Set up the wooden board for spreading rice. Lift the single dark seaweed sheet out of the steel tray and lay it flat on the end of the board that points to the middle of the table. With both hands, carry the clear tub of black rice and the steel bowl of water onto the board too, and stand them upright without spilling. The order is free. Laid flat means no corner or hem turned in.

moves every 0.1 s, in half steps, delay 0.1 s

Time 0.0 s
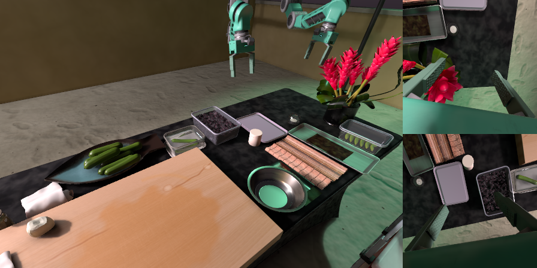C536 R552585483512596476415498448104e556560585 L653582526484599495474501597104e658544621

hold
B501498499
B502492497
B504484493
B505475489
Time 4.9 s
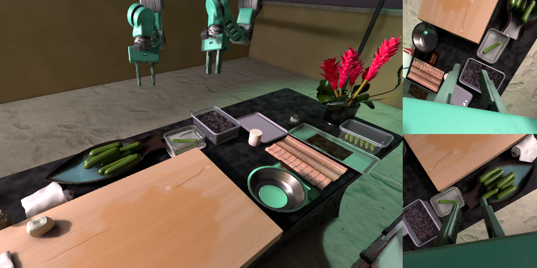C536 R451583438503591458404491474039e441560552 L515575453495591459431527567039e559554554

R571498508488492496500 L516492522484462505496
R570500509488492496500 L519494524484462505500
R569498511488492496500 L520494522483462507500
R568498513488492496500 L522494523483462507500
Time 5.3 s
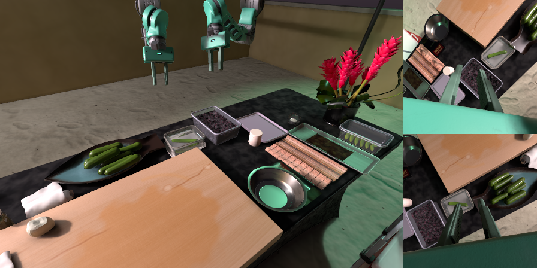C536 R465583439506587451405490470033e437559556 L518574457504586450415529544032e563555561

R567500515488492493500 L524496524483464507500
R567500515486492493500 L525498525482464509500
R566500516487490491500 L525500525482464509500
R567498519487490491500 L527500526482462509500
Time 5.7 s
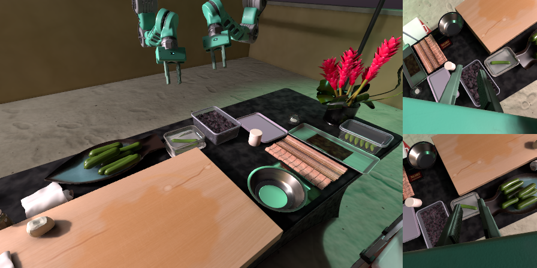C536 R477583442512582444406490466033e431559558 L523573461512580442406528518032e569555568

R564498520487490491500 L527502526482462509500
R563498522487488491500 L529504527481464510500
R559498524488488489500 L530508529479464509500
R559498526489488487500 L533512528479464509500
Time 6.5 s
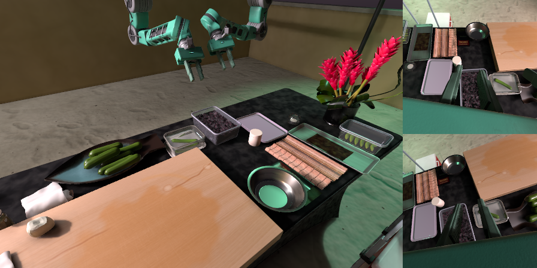C536 R501582451532569435412496453033e418556560 L535576472533566433407512466032e583552576

R542494527489488487500 L537522528481468510500
R531496523492490489500 L528518524485476508500
R519496515495492493500 L520514517490484506500
R510498507 L510508507495492502500
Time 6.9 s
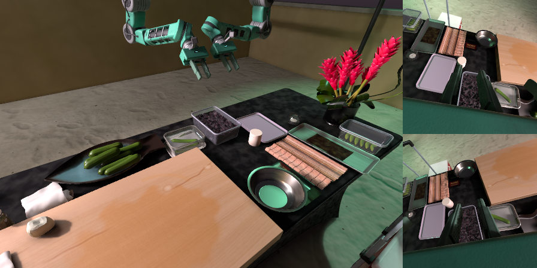C536 R508581456541561433415500447033e412554561 L542580477542561432414501448032e589551578

hold
hold
hold
hold
R500506500 L500506500
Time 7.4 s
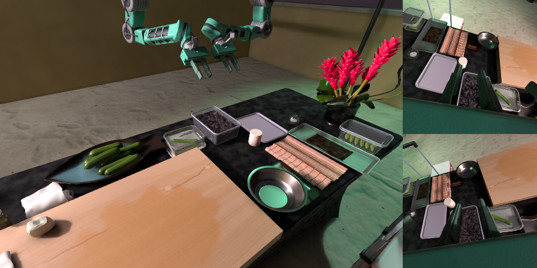C536 R509581456543561433416500446033e411553561 L542581478543560432416500446032e590550578

R500516500e499516502 L500516500e500514500
R500528500e499530502 L500528500e500528500
R500540500498500499500e499542502 L500540500e500542500
R500548500e499546502 L500548500e500546500
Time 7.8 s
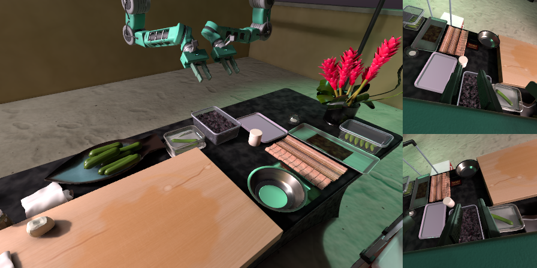C536 R509585456543561433416500446033e411556561 L542585478543560433416500446032e590553578

R500560500e499550502 L500558500e500550500
R500558500e500550500 L500558500e500550500
R500556500e500550500 L500556500e500550500
R500548500e500550500 L500550500e500550500
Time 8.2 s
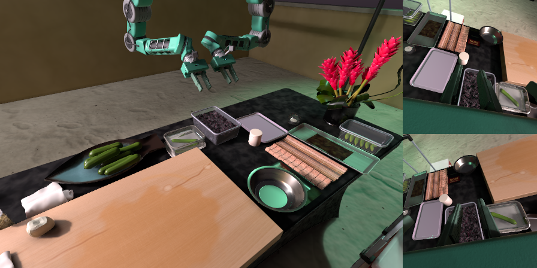C536 R509596456543560433416500446033e411565561 L542596478543560433416500446032e590562578

R500548500e502550501 L500548500e500550500
R500548500e502550501 L500546500e500550500
R500548500e500550500 L500546500e500550500
R500552500e500550500 L500552500e500550500
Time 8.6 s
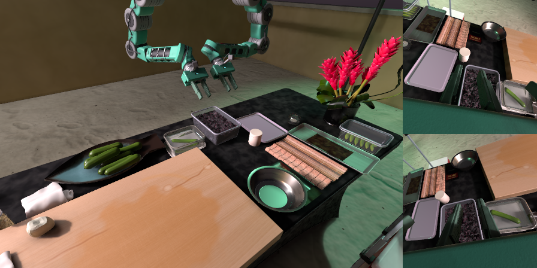C536 R509605456543560433416500446033e411575561 L542605478543560432416500446032e590572578

R500550500e500550500 L500552500e500550500
R500550500e500550500 L500550500e500550500
R500548500e500550500 L500548500e500550500
R500550500e500550500 L500550500e500550500
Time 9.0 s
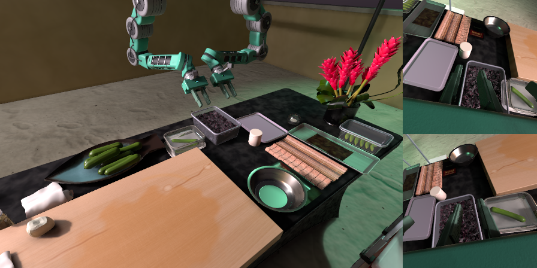C536 R509615456543560433416500446033e411585561 L542615478543560432416500446032e590581578

R500548500e500550500 L500548500e500550500
R500548500e502550501 L500548500e500550500
R500548500e502550501 L500548500e500550500
R500546500e502550501 L500546500e500550500
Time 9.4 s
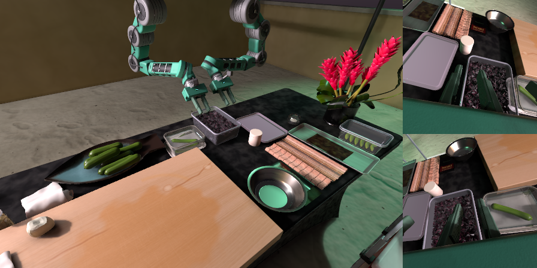C536 R509623456543560433416500446033e411594561 L542623478543560432416500446032e590591578

R500536500e503550499 L500538500e498548499
R500524500e503536499 L500524500e498536499
R500514500 L500514500
hold
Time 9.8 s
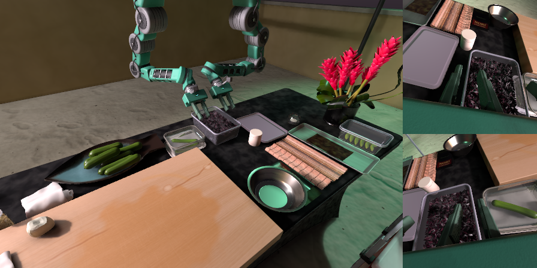C536 R509630456543560433416500446033e411603561 L542631478543560433416500446032e590600578

hold
hold
hold
R500506500 L500506500
R498514499 L499514502
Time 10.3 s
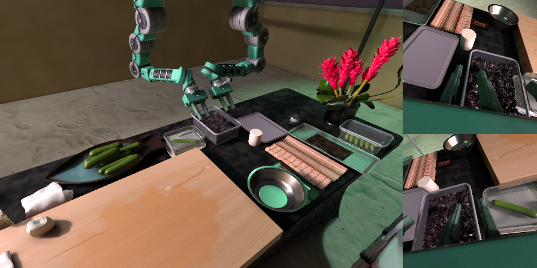C536 R509631456543560433416500446033e411604561 L542631478543560432416500446032e590600578

R497528501 L499528502
R497540501 L497538501
R497546501 L497546501
R497546501503500499500 L497546501
